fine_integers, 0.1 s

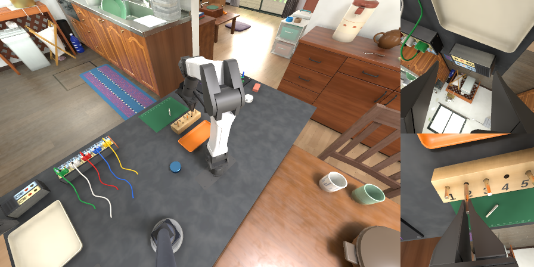R 343 -410 90, 29 2 -96, -8 100 -1, 5. L 316 339 106, 60 -33 -73, 12 94 -32, 75. Camera -105 -51 638, 45 -41 -79, -68 -73 0
34293,-41008,8983,-1179,28423,67,477,31643,33949,10601,88,24400,-4579,7500

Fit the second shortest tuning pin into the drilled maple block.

34387,-41006,8743,-1138,28371,82,0,31646,33941,10604,93,24400,-4580,7500
